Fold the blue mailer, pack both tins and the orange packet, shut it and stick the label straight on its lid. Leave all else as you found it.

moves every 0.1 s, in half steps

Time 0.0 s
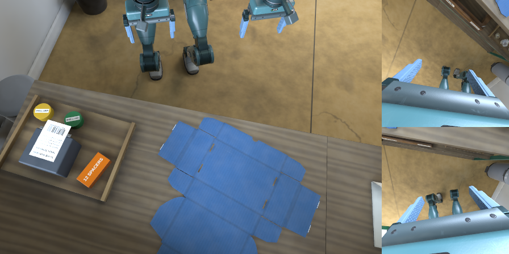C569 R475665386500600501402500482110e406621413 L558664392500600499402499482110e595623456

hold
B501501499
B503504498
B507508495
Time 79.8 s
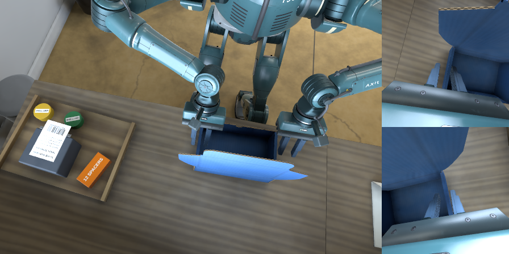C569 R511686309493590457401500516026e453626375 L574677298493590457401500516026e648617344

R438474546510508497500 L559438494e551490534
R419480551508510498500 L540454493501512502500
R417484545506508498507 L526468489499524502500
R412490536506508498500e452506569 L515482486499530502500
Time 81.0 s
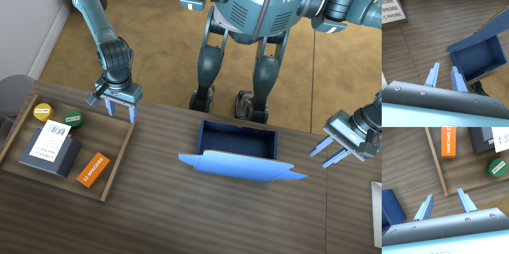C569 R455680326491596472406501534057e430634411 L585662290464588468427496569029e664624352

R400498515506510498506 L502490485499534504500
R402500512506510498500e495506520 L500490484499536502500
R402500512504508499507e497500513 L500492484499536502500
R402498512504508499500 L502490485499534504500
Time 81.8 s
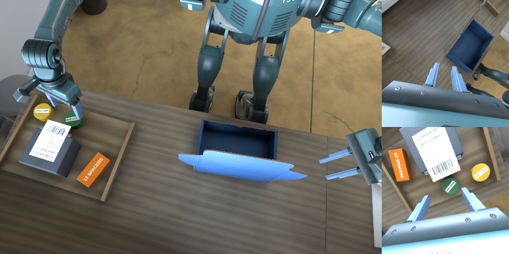C569 R412683332491598482411501546078e428637416 L586657282447584491476495597029e659629345

R486578502504506499500 L502490485497534505500
R498554501 L502492483497534505500
R500518500 L502490483499534502503
L502490483499534502500
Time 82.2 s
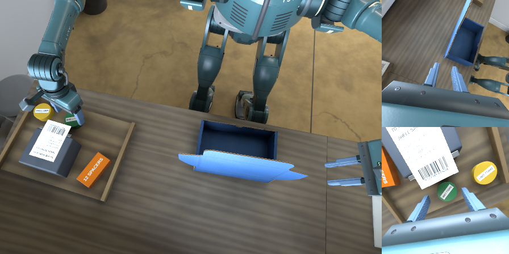C569 R410694332491598483413500549078e428639415 L586655279444583505503496600032e651630340

L502490483497532503500
L502496491499520502500
L499500498
L500500500
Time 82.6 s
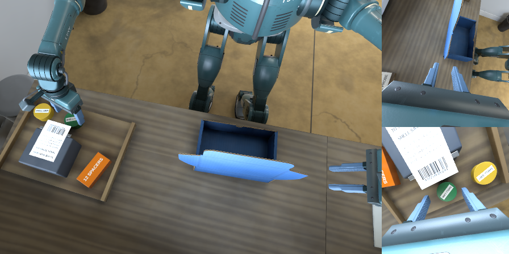C569 R410694332491598483413500549078e428639415 L586653277444582513518497598032e643630337

hold
hold
hold
R501498502
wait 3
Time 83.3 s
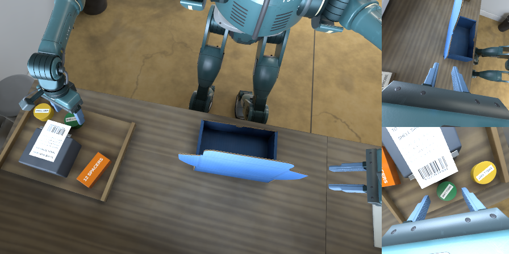C569 R410694332491598483413500549078e428639415 L586653277444582513518497598032e643630337

R498522501500500500497
R496544501
R496548501
R498536501
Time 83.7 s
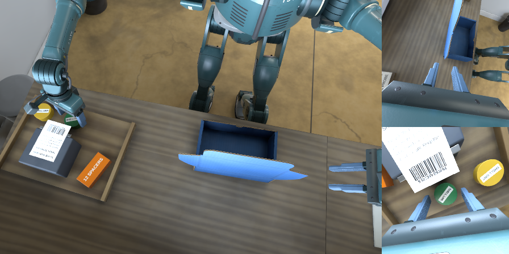C569 R410700332491598484413500549075e428641415 L586653277444582513518497598032e644630337

R500520500
hold
hold
R500500500500500500472
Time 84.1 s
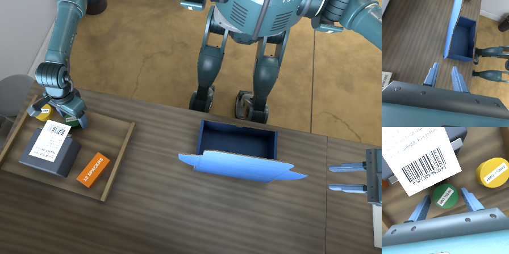C569 R410703332491598483413500549075e428642415 L586653277444582513518497598032e644630337

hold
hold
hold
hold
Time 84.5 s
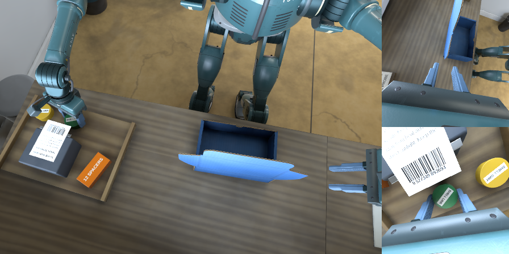C569 R410703332491598483413500549055e428642415 L586653277444582513518497598032e644630337

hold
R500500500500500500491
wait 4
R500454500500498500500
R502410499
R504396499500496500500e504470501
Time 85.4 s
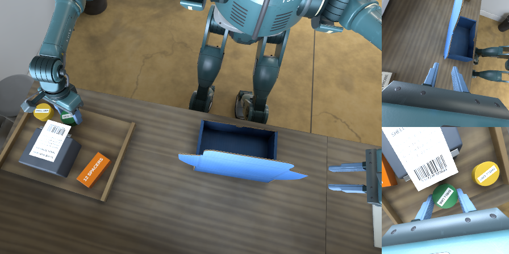C569 R410694332491598483412500548055e428640416 L586653277444582513518497598032e643630337

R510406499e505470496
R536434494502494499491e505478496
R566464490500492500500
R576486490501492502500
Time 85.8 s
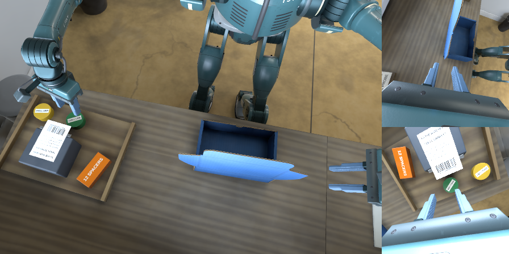C569 R418679331492598483410500544047e429635415 L586653277444582513518497598032e643630337

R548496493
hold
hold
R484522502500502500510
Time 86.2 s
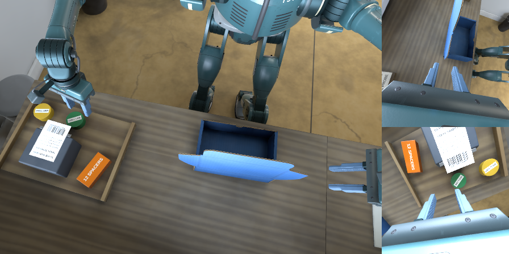C569 R424678330491598483409499542047e429635414 L586653277444582513518497598032e643630337

R468544503500506500521
R460552505500506500500
R460550505500506500519
R460550505499508498500
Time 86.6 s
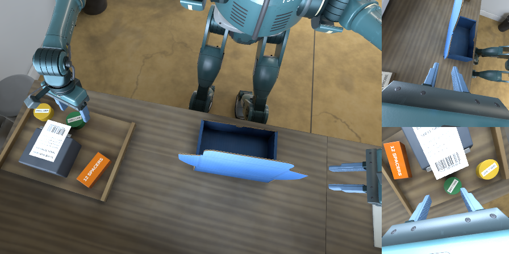C569 R416688331491598483411499546076e428638415 L586653277444582513518497598032e643630337

R464550504499506498500
R478550504500502500496
R494546502
R500540500
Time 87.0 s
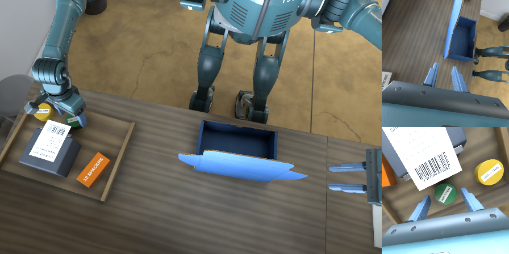C569 R411699332491598484412500548074e428641415 L586653277444582513518497598032e643630337

R500534500
R500520500
hold
hold
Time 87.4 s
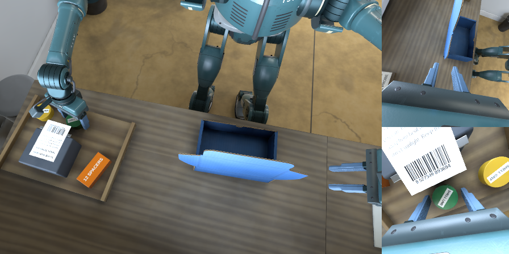C569 R411704332491598484412500548074e428642415 L586653277444582513518497598032e643630337

R500500500498500501473
hold
hold
hold
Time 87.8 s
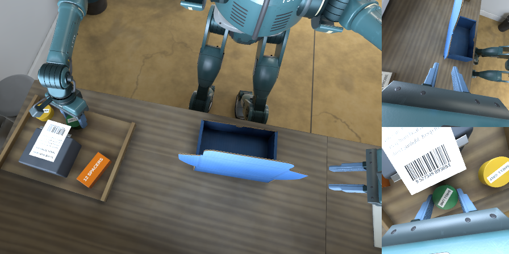C569 R411704332491598483412500548055e428642415 L586653277444582513518497598032e643630337

hold
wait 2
R500498500502502499490
hold
R502500499500500500500
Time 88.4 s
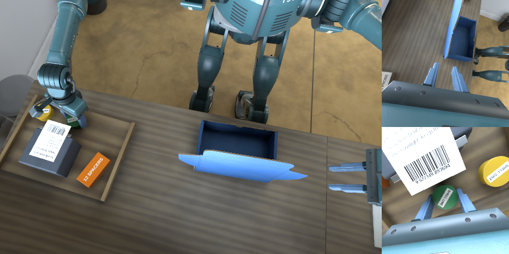C569 R411704332491598484413500549054e428642415 L586653277444582513518497598032e643630337

hold
R500500500
hold
hold
R500456500500498500500
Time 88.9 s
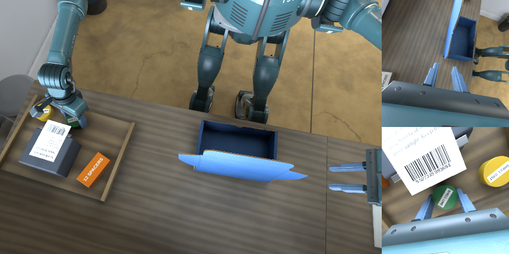C569 R411703332491598484413500549054e428642415 L586653277444582513518497598032e643630337

R500412500500496500500
R502394499500496500500e504466501
R510404499500496500500
R534432495500494500500
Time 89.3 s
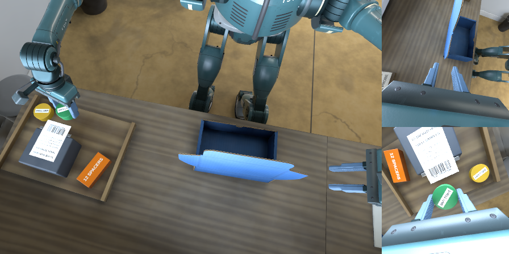C569 R412684332491598483411500546054e428636415 L586653277444582513518497598032e643630337

R562460491500492500500
R584484490500492500500
R598494488500492500500
R602500487500492500500
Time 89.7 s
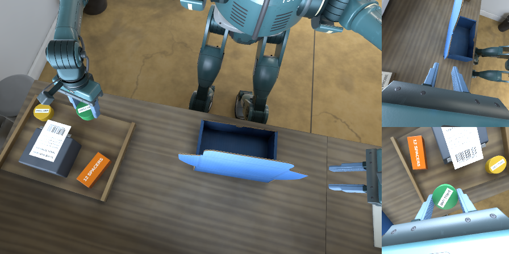C569 R432678329492598482408500540054e429635414 L586653277444582513518497598032e643630337

R602500487500492500500
R602500487499490498500e511482472
R602500487501490498500
R602500487500492500500
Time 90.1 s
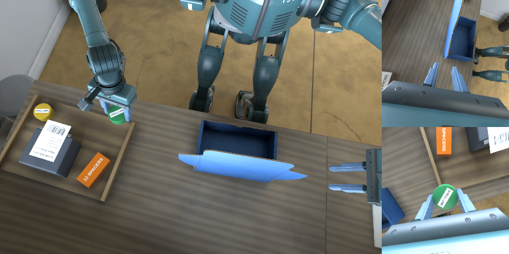C569 R452678327493598482406500534054e431631407 L586653277444582513518497598032e643630337

R602500487500492500500
R602500487499490498500
R602500487499490498500e530478448
R602500485500492500500e535476445
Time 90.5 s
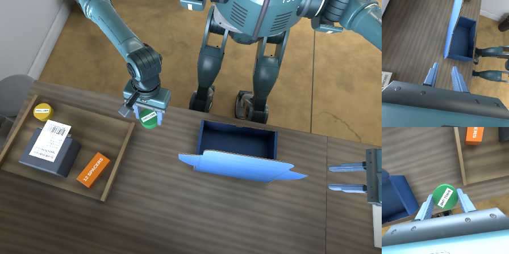C569 R477678323494598481404500527054e436628397 L586653277444582513518497598032e643630337

R601498483500492500500e540478441
R598502478499492498500e546482440
R595502470499492498500
R593504462500492500500
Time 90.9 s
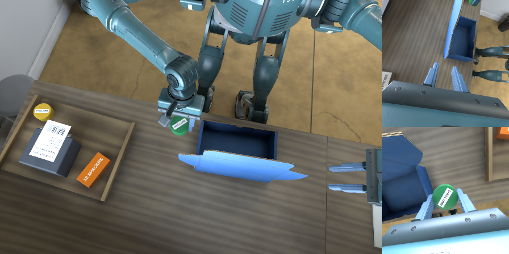C569 R497679319496598481403500522054e447623383 L586653277444582513518497598032e643630337

R591504454500494500500
R588506451500494500500
R586508450498494499500
R580514449498494499500
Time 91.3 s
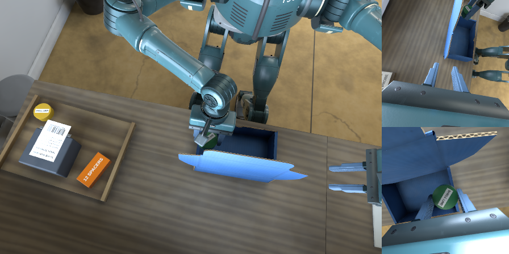C569 R519681307497598481401500517054e463623369 L586653277444582512518497598032e643630337

R566528453e567510457
R537556461498498501500
R511580470
R497582482
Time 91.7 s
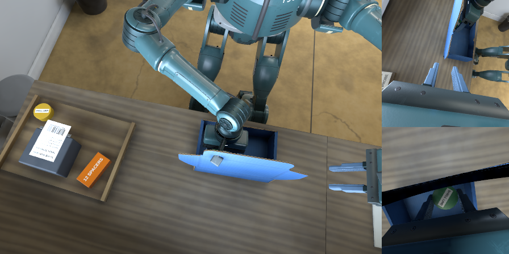C569 R526694299497598481401500516054e473629361 L586653277444582513518497598032e643630337

R498574492
R499554498
R498536499500500500510
R498518501
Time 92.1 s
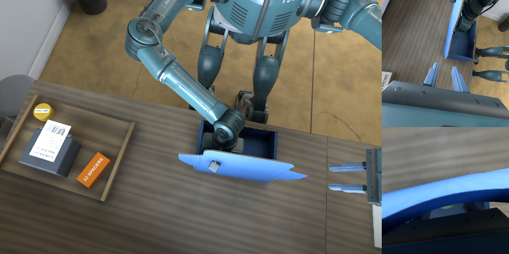C569 R526705299497598481401500516064e473635359 L586653277444582513518497598032e643630337

hold
hold
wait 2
R502456506
R501412512
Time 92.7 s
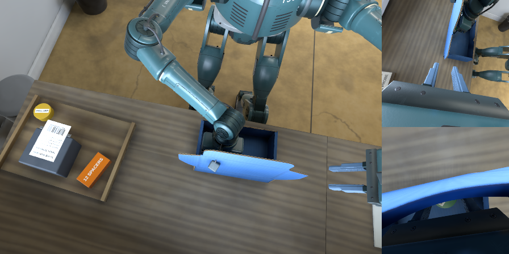C569 R526702299497598481401500516064e473634360 L586653277444582513518497598032e643630337

R502396514
R496406516
R463440531502510499500e467462530
R428476547502520499500
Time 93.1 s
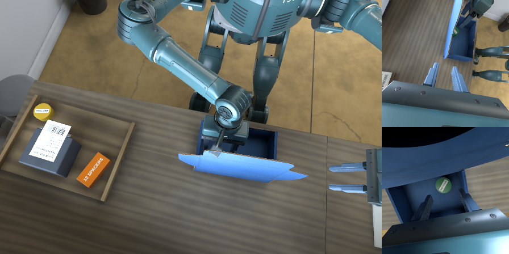C569 R525683302497598481401500517064e469624365 L587653277444582513518497598032e643630337

R411494553500522500500
R409496554500522500500
R409494554502524499500
R407494548502524499500
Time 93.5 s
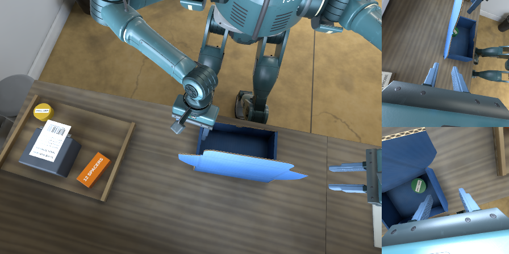C569 R503681316494598482407501535064e452623378 L586653277444582513518497598032e643630337

R403496541500524500500e445502563
R401498533501526502503e450506561
R399498525502526501500e457510557
R396500520502526499500e461514556
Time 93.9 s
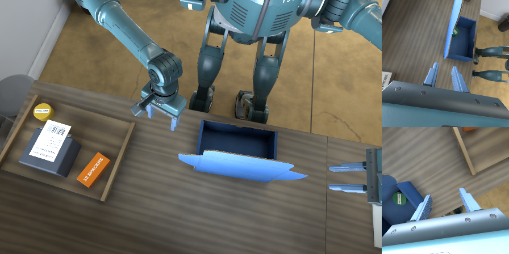C569 R481680323490598484415500553067e440625392 L586653277444582513518497598032e643630337

R395500518500528500500e467516553
R397498518500528500503e472516549
R397498518501528502500e477518544
R395500516501528502500e480516541
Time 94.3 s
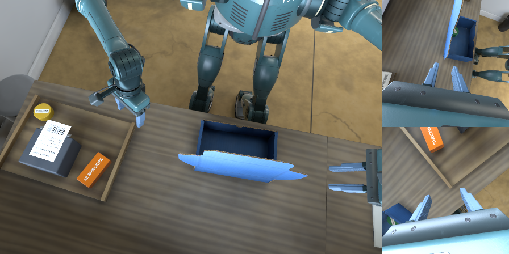C569 R458680327487598486428500570070e433629403 L586653277444582513518497598032e643630337

R395500516500526500500e483514538
R397498518500526500503e487512535
R397498518501528502500
R397498518501528502500
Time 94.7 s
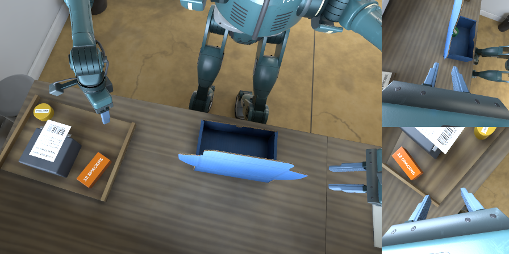C569 R434680331484598489444500583073e430632411 L586653277444582513518497598032e643630337

R397500518500526500500
R397500518500526500500
R395498518501528502500
R397498518501528502504
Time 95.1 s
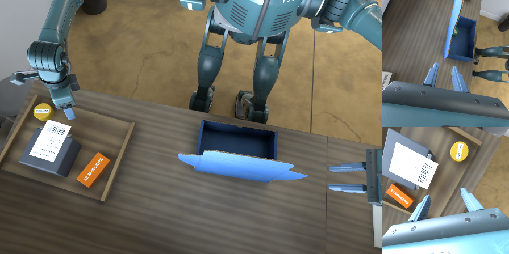C569 R411679335483598493463500593073e429634413 L586653277444582512518497598032e643630337

R397498518500526500500e504492484
R399500517500526500500
R411510514499526502500
R426530510499526502500
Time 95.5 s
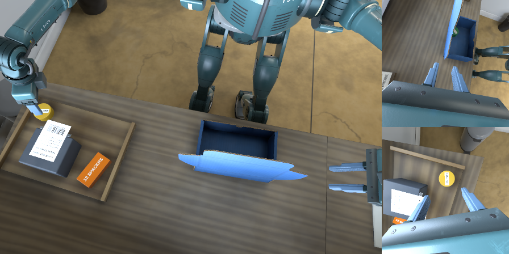C569 R389680339482598497483500599077e431633408 L586653277444582512518497598032e643630337

R456560506501524502500
R484580500501522502500
R496558499501514502500
hold
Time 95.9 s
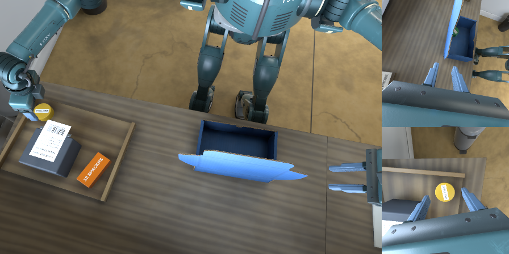C569 R383694340481598500499499600077e431638405 L586653277444582513518497598032e643630337

hold
hold
R499524496498500501497
R500544494
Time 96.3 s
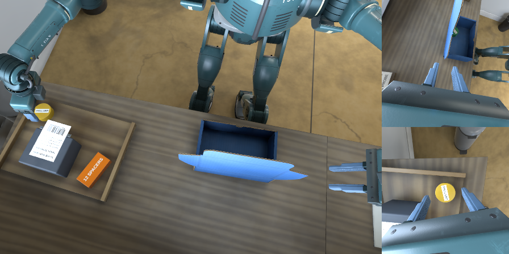C569 R383696339481598500498500600077e431639405 L587653277444582513518497598032e643630337

R501546498
R501536498
R500520500
R500506500
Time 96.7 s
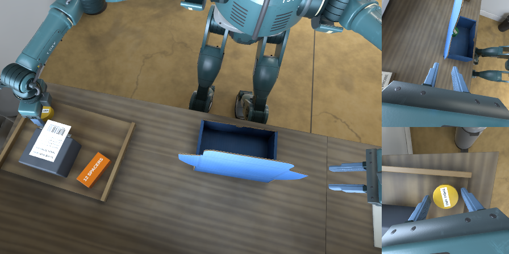C569 R383704339481598500499500600074e431642404 L586653277444582513518497598032e643630337

hold
R500500500500500500473
hold
hold
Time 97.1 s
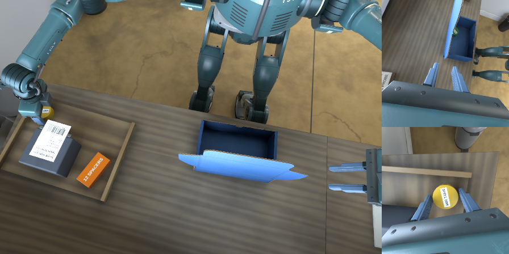C569 R383704339481598499499500600060e431642404 L586653277444582513518497598032e643630337

hold
hold
hold
R500500500500500500492
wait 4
R500454500500492500500
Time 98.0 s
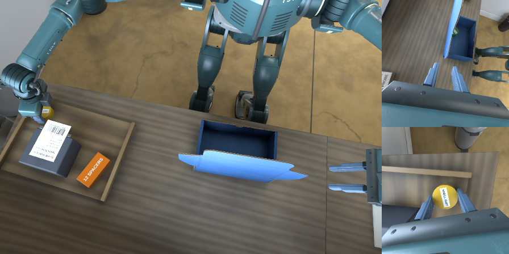C569 R383703339481598500498500600055e431642404 L586653277444582513518497598032e643630337

R500410500500484500500
R504392501499482498500
R512404499500484500500
R540436493500480500500
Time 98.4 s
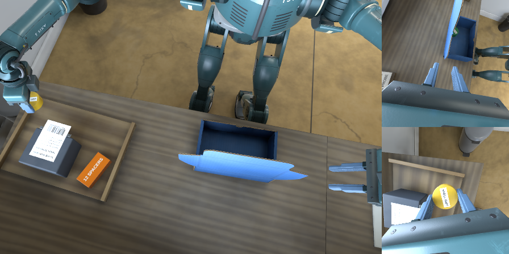C569 R384683339481598497486501599055e431635406 L586653277444582513518497598032e643630337

R572466489502476499500e495484528
R589486486502474499500e495488528
R601496483500474500500
R605502482499474498500
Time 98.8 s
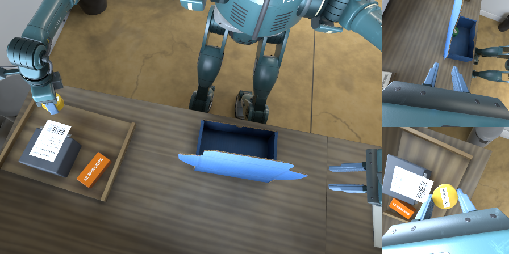C569 R406678335481598493465500594055e430633412 L586653277444582513518497598032e643630337

R605500484499474498500
R607500483499474498500
R607500483499474498500
R605500482502474499500
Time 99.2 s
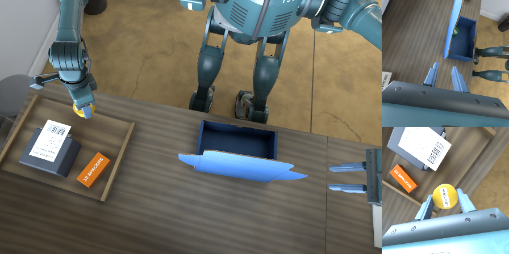C569 R429678332484598489447500585055e430633413 L586653277444582513518497598032e643630337

R605500482502474499500e510482477
R605500482499474498500e512480474
R605500484499472498500
R605500484500472500500
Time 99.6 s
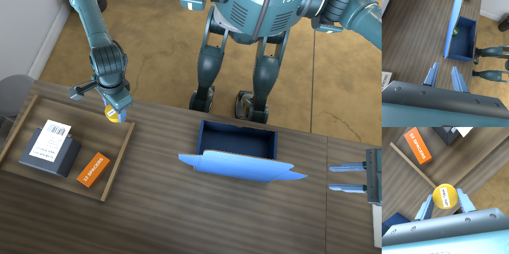C569 R452678328486598487430500572055e432629406 L586653277444582513518497598032e643630337

R605500482500474500500
R605500482499474498500
R605500484499474498500e529478453
R605498484500474500500e534476449
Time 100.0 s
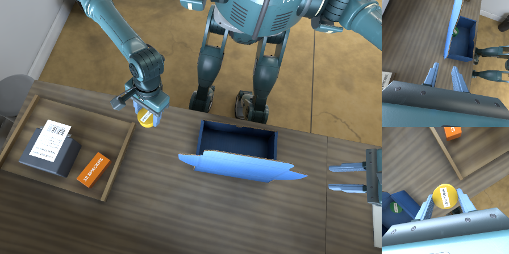C569 R476678324489598484417500556055e437625396 L586653277444582513518497598032e643630337

R605498482500474500500e539480446
R602500479500476500500e544484442
R601502475500478500500e550486441
R599502469499480498500e556490439
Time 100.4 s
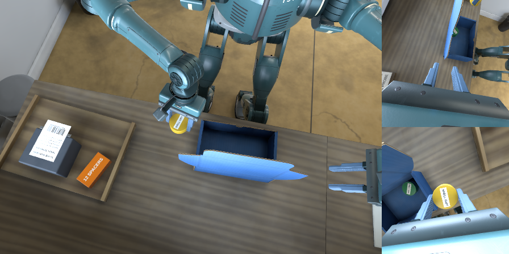C569 R499678319492598483409500541055e448621383 L586653277444582513518497598032e643630337

R600502464499484498500e564492439
R600502463500486500500
R600504463498486501500
R597504461498486499500
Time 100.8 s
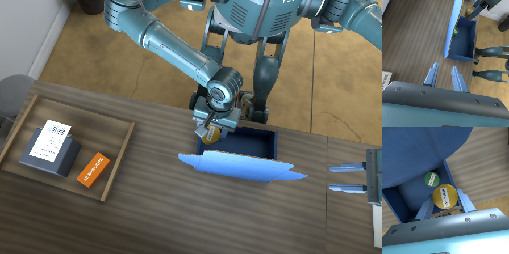C569 R521679311494598482405500530055e463621370 L586653277444582513518497598032e643630337

R597502461499486498500
R597502461500486500500
R597504461498486501500
R591510461498486501500
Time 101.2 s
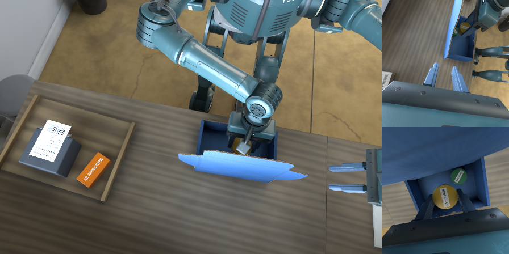C569 R543680302496598481402500520055e483623360 L586653277444582512518497598032e643630337

R577522463498488501500e581516476
R547552467
R517578472
R501586479
